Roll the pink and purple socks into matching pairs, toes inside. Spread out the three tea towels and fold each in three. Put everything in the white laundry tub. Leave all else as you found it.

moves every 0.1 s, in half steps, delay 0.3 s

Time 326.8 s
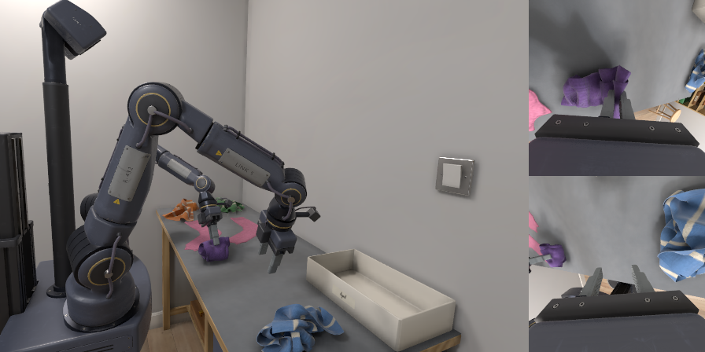C509 R503585433482591537540542419053e447493396 L457607514533581451544441432009e372525565

L489518515476490482500e443586531
L490522510479492485500
L493520507484496488500
L496516505489496492500
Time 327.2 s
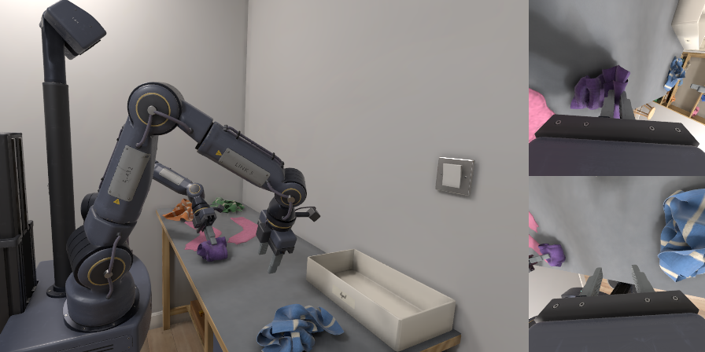C509 R503585433482591537540542419053e447493396 L455609518545567441540426446009e358541572

hold
L498502499
hold
hold
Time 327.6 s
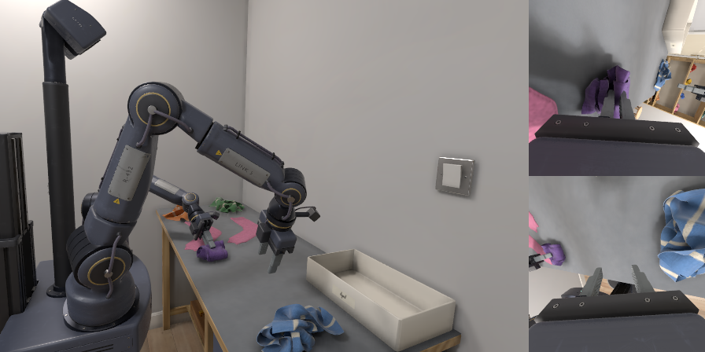C509 R502585434482591537540542419053e447493396 L454613519551559437537419454009e353552574

hold
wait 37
L494502505495502496500
L489504512490502493500
L493502510
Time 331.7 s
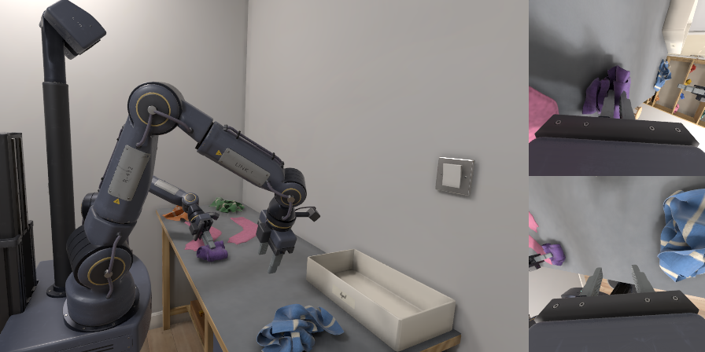C509 R502585433482591537540542419053e447493396 L454613519551559437537419454009e353552574

hold
hold
L498500499
hold
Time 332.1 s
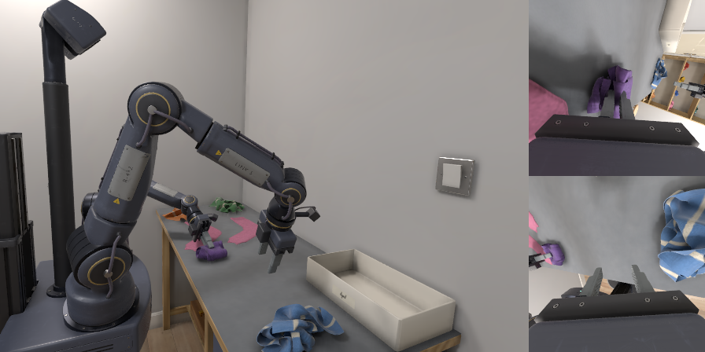C509 R502585434482591537540542419053e447493396 L453613521552554434534416457009e349557575

L500496497501500498540
L503488492501500498540
L507482490500500500540
L507480490500500500540
L506482492498500499533
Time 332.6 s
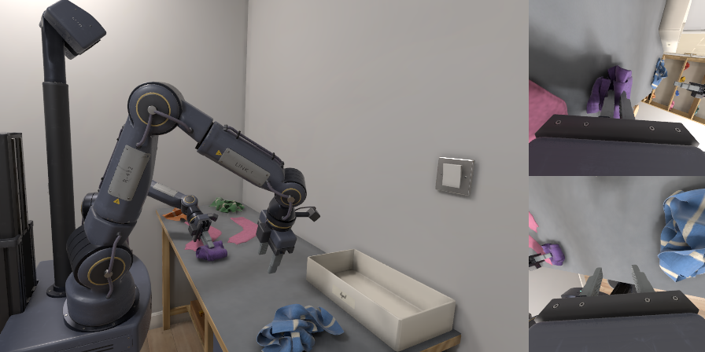C509 R502585434482591537540542419053e447493396 L453613520552555434533416457009e350556574

L503486492
L502490494
hold
hold
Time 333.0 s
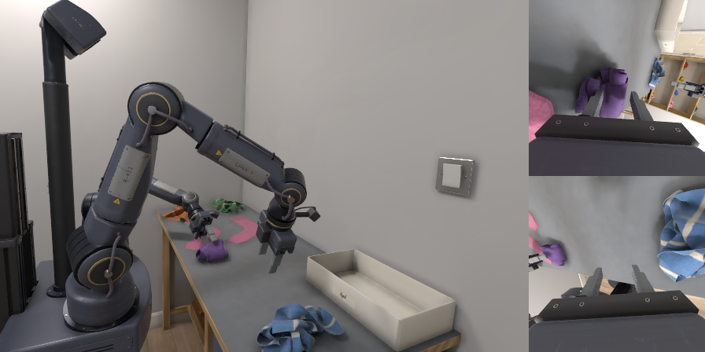C509 R502585434482591537540542419053e447493396 L454609519552554434533416457049e351554574

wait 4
L493494507
L484490518
L474484528
L471478533502500501500
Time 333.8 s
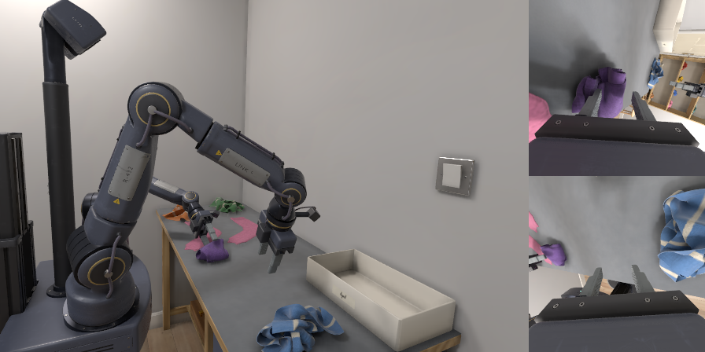C509 R503585433482591537540542419053e447493396 L454609518552554434533416457055e350554574

L480474525508500506500e479470488
L489474512515500511500e501446486
L497474500518500516500
L501474496522500518500
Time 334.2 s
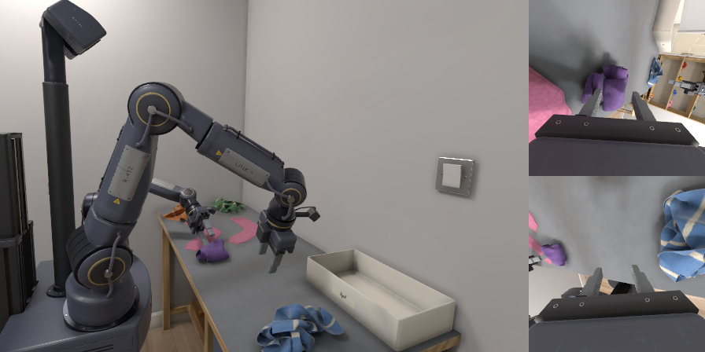C509 R502585434482591537541542419053e447493396 L449605525552555435534417456055e344550572

L503474492524500518500
L504474491526500519500
L505478489525500520500
L507484490525500520500
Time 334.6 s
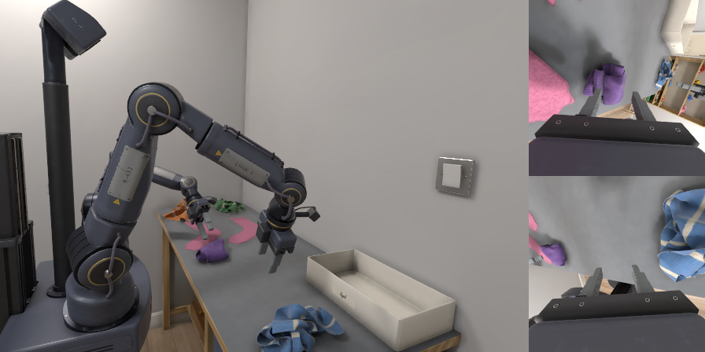C509 R503585433482591537540542419053e447493396 L449599525543572446545431443055e350532566

L506490492523502519500
L504496491524502518500
L505498489526502519500
L504498488526502519500e551476480
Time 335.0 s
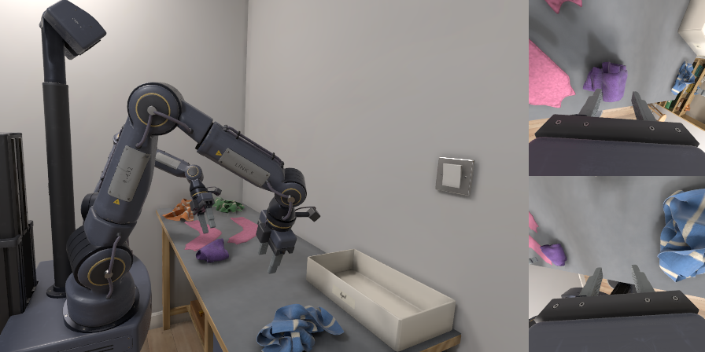C509 R503585433482591537540542419053e447493396 L451595524532585459553448433055e360517558

L505498489524502518500
L505500489524504518500
L505500486524504518500
L506498485526502519500
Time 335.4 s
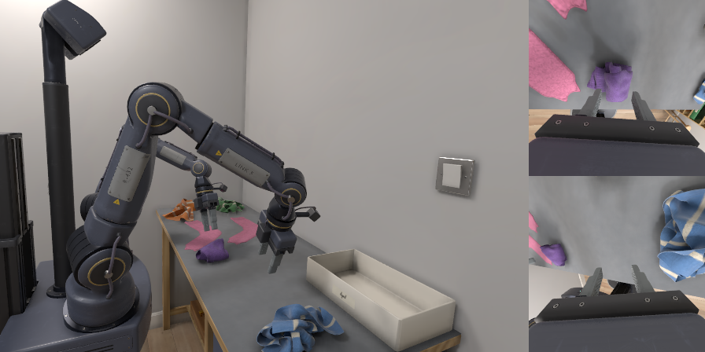C509 R503585433482591537540542419053e447493396 L452595521519595476557470424055e372510553

L509498484526502519500
L509498484526502519500
L506498485524504518500
L506498485521504515500
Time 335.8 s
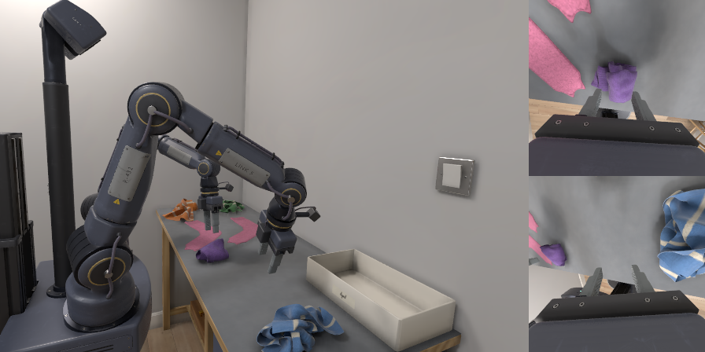C509 R503585433482591537540542419053e447493396 L454595519505600494558493419055e385509549

L505498489515502511500
L503498492510500507500
hold
hold
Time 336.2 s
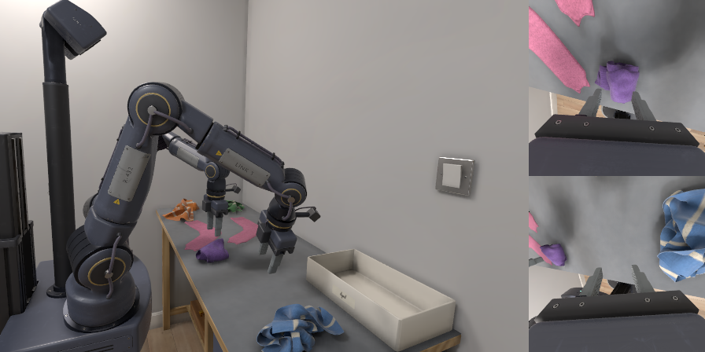C509 R503585433482591537540542419053e447493396 L456595515491599512556515418055e397510545

hold
R492498511500500500513 L496494509498502499500
R484498523 L492486524495502496500
R472498542498500499500 L490478542492500494500e451494516
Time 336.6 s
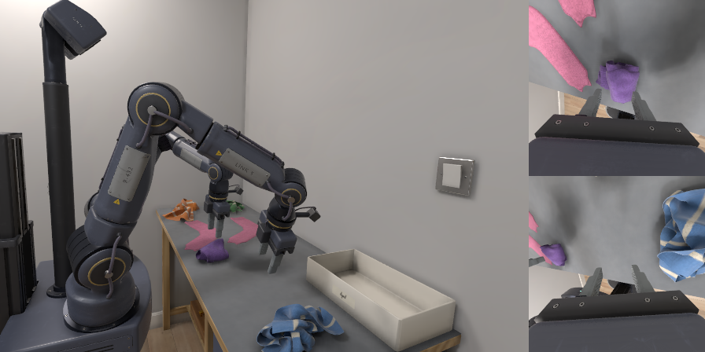C509 R503585433482591537540542419053e447493396 L456595515490598514556518419055e399510544

R465498556 L486472554490500493500e438492517
R459498567497500500500 L484468563487500491500e432488512
R457498570496500499500 L485466568485500489500e430488508
R456500572 L486470567487500491500e438492507
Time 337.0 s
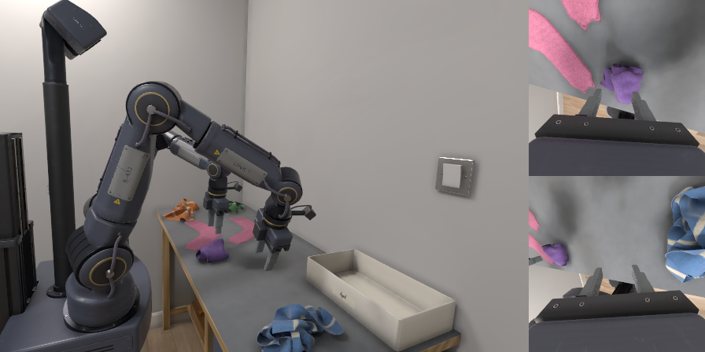C509 R499585440482591537541541418058e444492397 L454592521493599510556512418055e389509547

R456500572498500499500 L485474561487500491500e448496504
R457498570498500499500 L488480558487500491500e455498504
R457498570498500499500 L487484555487500491500e464502506
R454502573498498499500 L489488553490500493500e471506509
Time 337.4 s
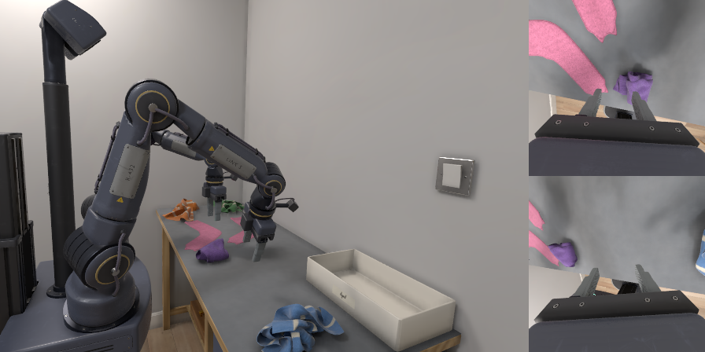C509 R489585456482592535541539417066e442491401 L452585536500600500556500417055e375506548

R451506578497496498500 L491490553494500495500
R450508580e489502553 L493494551494500495500
R449512581498498499500 L491494550494500495500
R449518581498498499500 L490494547494498495500
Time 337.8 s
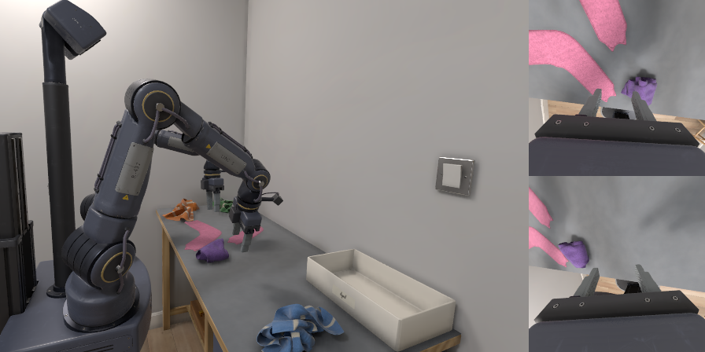C509 R480585472483593532542537417066e440490409 L449582548506599491556489418055e369507550

R450522580498498499500 L493494544494500495500
R454526573497498498500 L494494543494500495500
R459528567497496498500 L492496539494500495500
R463532555 L491496533494500495500
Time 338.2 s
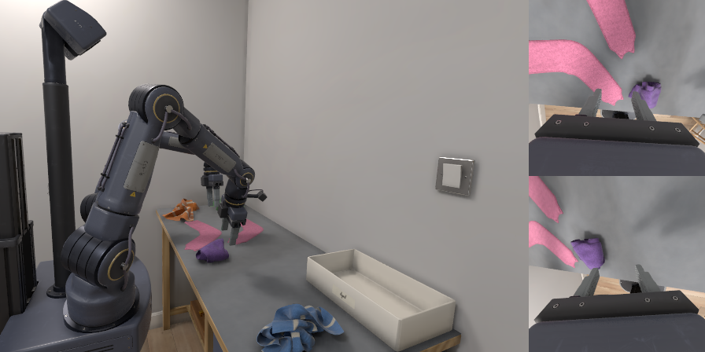C509 R469589490483594530544534417066e438492422 L448581559510598486555483419055e366510552

R471536543500498497500 L492496529494500495500
R481542530 L491496523
R489548519 L489498519498500499500
R494544508 L493498510
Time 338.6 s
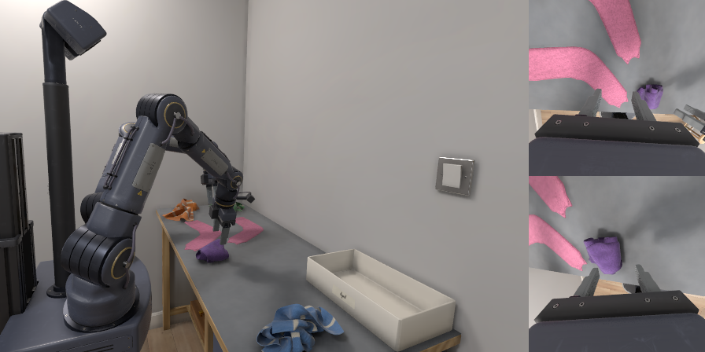C509 R460596504484595527546532417066e437495434 L446580568514597480554476420055e365513555

R496534502 L495498506e495508506
R498516499500500500500
R498506499
hold
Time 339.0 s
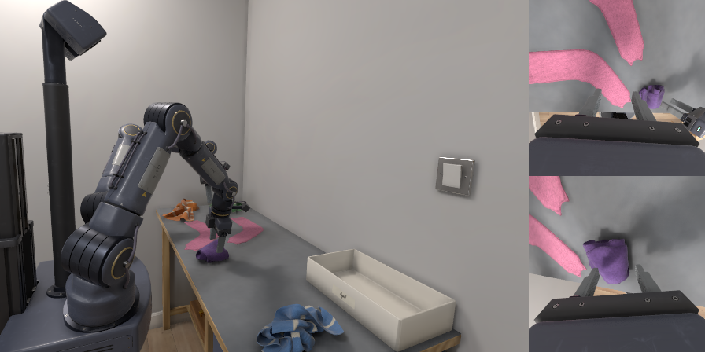C509 R458606508485595527547531417066e439499441 L445580572514597479554474420055e364514556

hold
hold
hold
R501498496 L498498496
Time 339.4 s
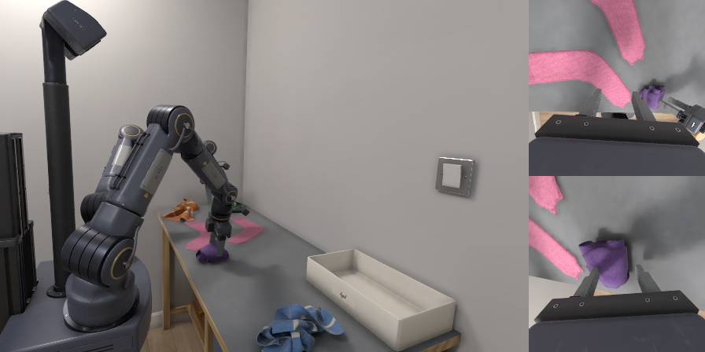C509 R458608509485595527547531417066e439500441 L445580572514597479554474420055e363514556

hold
R501498496
L500496497
R500498497
L500498497
hold
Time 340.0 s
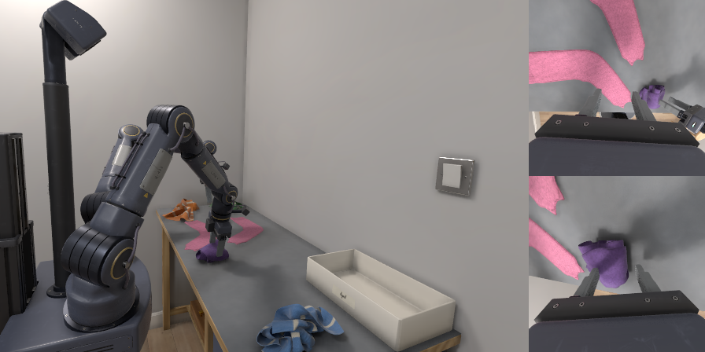C509 R458607508485595527547531417066e439499441 L444580572514597479554474420055e363514556

R498508499
R498522499
R500534497 L500498497
R500538497
R500530497
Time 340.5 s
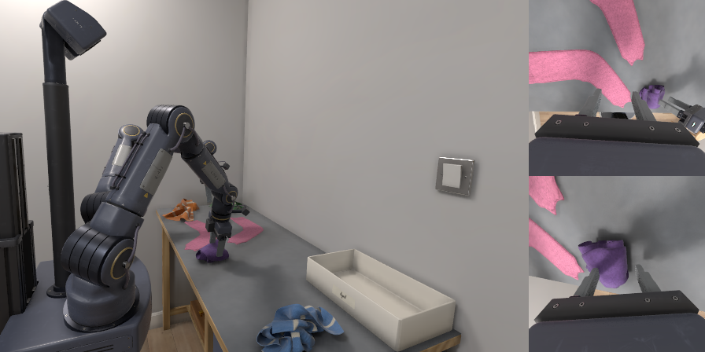C509 R458609508485595527547531417066e440500442 L444580572514597479554474420055e363514556

hold
hold
hold
R497500500500500500460
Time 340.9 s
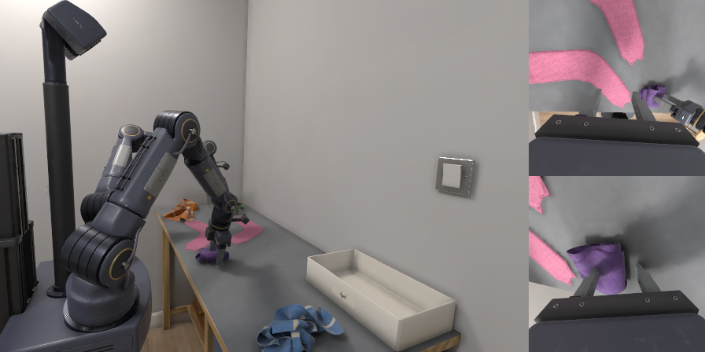C509 R458616508485595527547531417066e442503445 L445580572514597479554474420055e363514556

R496502502500500500460
R495502504500500500460
R494500505
R495500506501500498460
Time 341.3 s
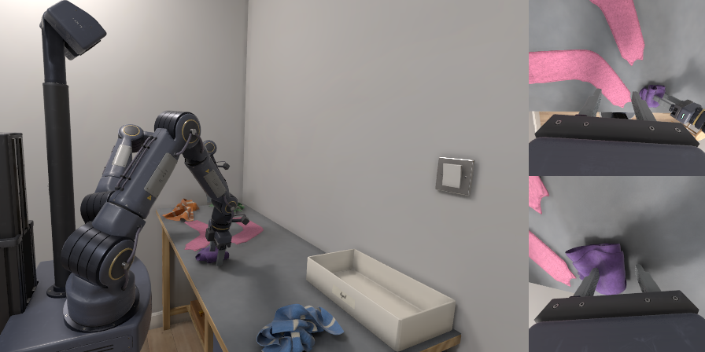C509 R458616509485595527547531417066e442503445 L444580572514597479554474420055e363514556

R496502505501500498460
R496502502500500500490
R496502502500500500490
R498504499500500500494
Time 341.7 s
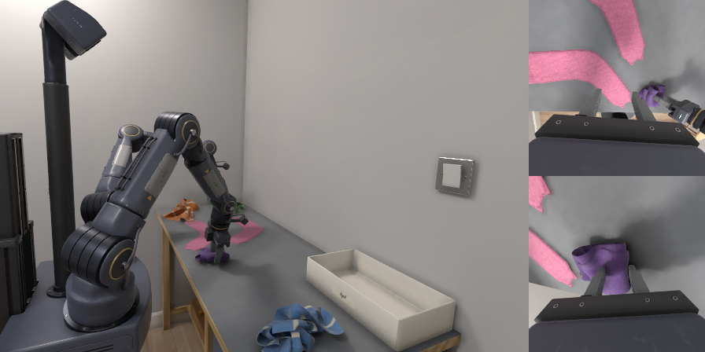C509 R457616510485595527547531417028e442503446 L444580572514597479554474420055e363514556

R497504498499500502492
R497502498497500500492
R500504497498500499494
R500504497500500500494
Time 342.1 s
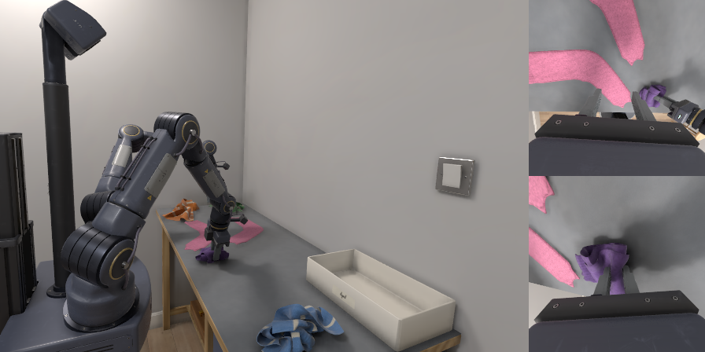C509 R457616511485595528546532417012e442504446 L445580572514597479554474420055e363514556

R498504496500500500495
hold
hold
hold
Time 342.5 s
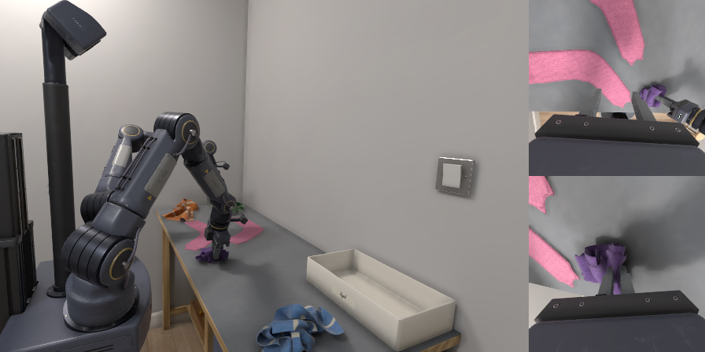C509 R457616511485595527547531417011e442504446 L444580572514597479554474420055e363514556

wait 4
R501496488496500499500
R508490476492500497500
R515488462491500496500
R523488448491500496500e489486485
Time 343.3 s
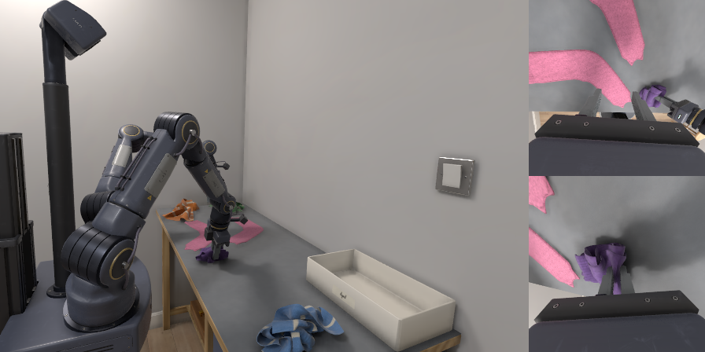C509 R457616510485595527547530417011e441503446 L445580572514597479554474420055e363514556

R526492437
R528496434
R529500432498500499500
R530500431
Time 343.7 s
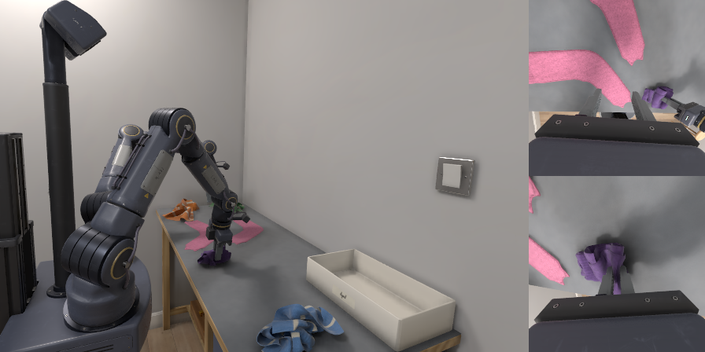C509 R461613500488597521547525415011e440500442 L444580572514597479554474420055e363514556

R529498429
R530498428500502500500
R530500431
R530500431
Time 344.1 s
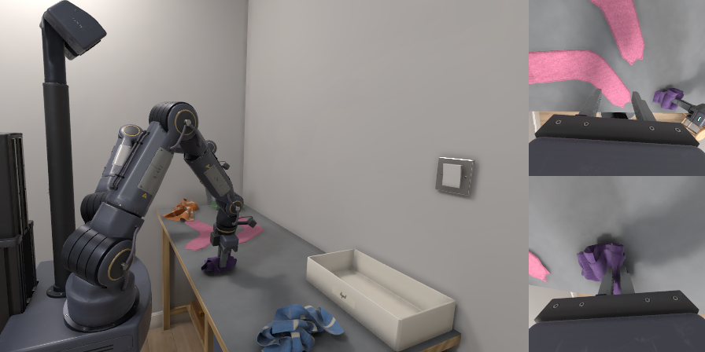C509 R468613486488597521548524415011e444497432 L445580572514597479554474420055e363514556

R532500429500502500500
R530500431
R529500432
R530500431498502499500
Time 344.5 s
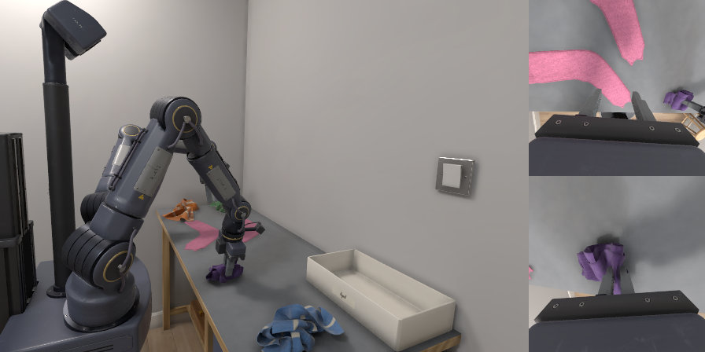C509 R475614471488597521547525415011e448496422 L445580572514597479554474420055e363514556

R530500431
R529502432499502502500e509500474
R529502432
R529502432500502500500
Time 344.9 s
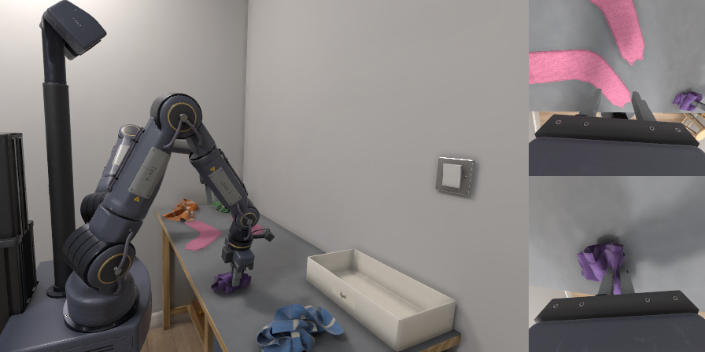C509 R481614456489597521546524415011e450495414 L445580572514597479554474420055e363514556

R530502431
R530502431498502499500
R527504438498502499500
R525504442
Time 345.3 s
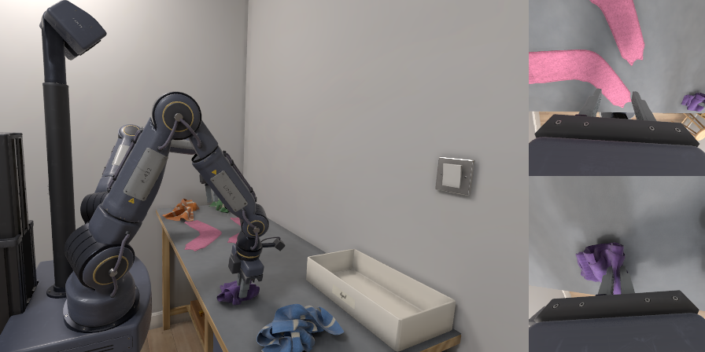C509 R488614441488597522545525414011e452495407 L445580572514597479554474420055e363514556

R519502457500502500500
R512502469
R506502485
R502500494
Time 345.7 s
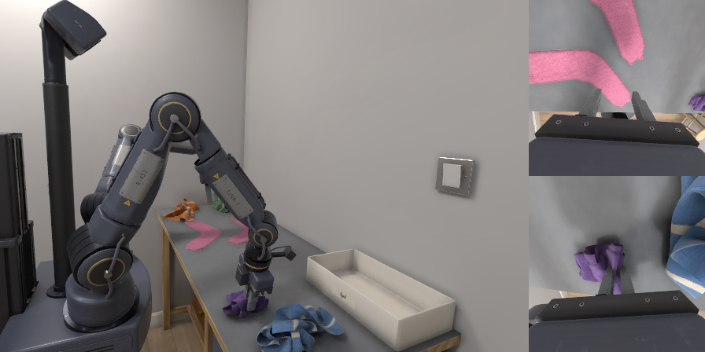C509 R494615429488597522544525414011e454496402 L445580572514597479554474420055e363514556

hold
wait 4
R497496500495502496500
R498492503490502493500
R496486505484500491500
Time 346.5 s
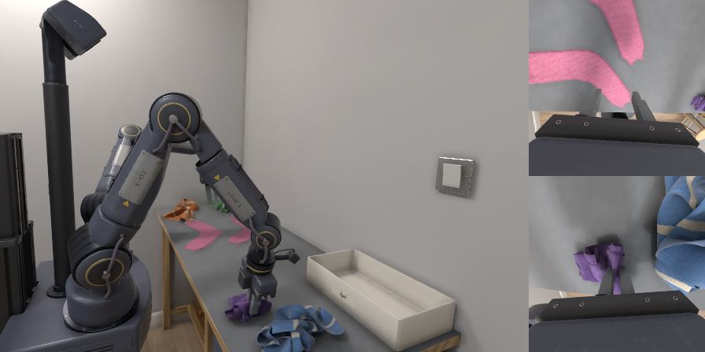C509 R494615428488597522544525413011e454497401 L445580572514597479554474420055e363514556

R495482506478500489500
R493480510473500486500
R491480513472500484500
R491482513471500486500
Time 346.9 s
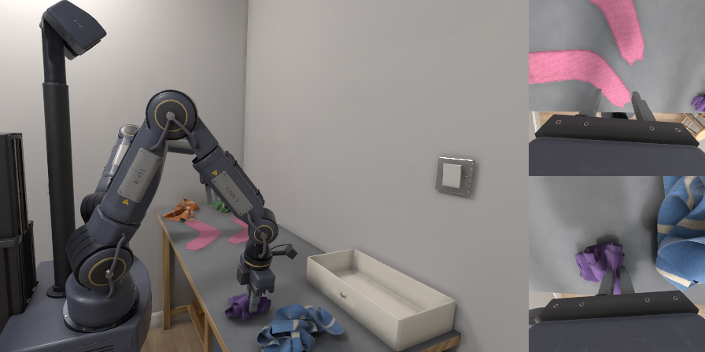C509 R494613429493599513544515412011e449494405 L445580572514597479554474420055e363514556

R491484516471500486500
R492484519472500484500e460498572
R489484519472500484500e457504577
R488486521472502484500
